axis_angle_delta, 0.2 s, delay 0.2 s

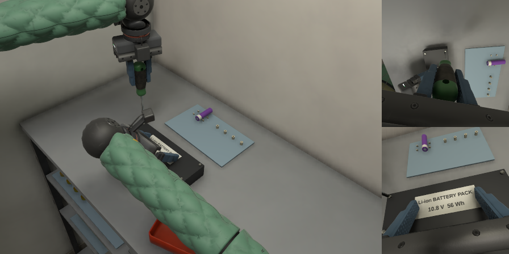R 827 -86 56, 61 -44 -65, -59 -81 0, 100. L 929 -15 197, 0 0 -100, 56 -83 0, 32. Base. Camera 208 -237 698, 74 8 -67, 14 -99 4

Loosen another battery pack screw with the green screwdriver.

right position: 0.0 0.0 -0.5; rotation: 0.66 0.74 0.14 0.4
left position: 0.1 -0.2 0.0; rotation: 0.00 0.00 -1.00 52.2; gripper: 0.0
base: 0.0 0.0 0.0
